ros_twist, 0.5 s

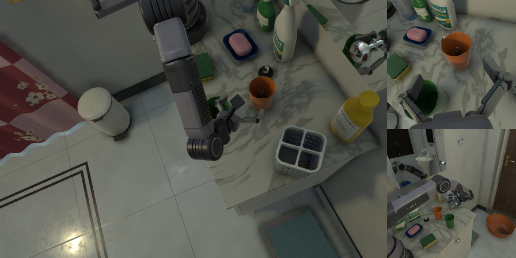R 464 44 944, -52 66 -53, 77 63 2, 92. Camera 764 -73 1597, -41 -4 -91, 35 92 -20

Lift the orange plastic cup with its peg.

twist: {linear: {x: -0.010, y: 0.067, z: -0.018}, angular: {x: 0.05, y: 0.08, z: 0.21}}
gripper: {position: 0.092}
